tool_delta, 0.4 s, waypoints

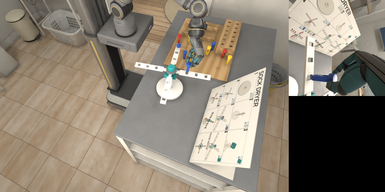R 158 623 514, -40 90 -16, 37 0 -93, 10, tips 12 23 104, 13 53 105, 6 38 53. Base. Camera 1717, -6 87 49, 100 7 0

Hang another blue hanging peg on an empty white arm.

R506499509500500500490t501508498i501493498m500500500 B500500500
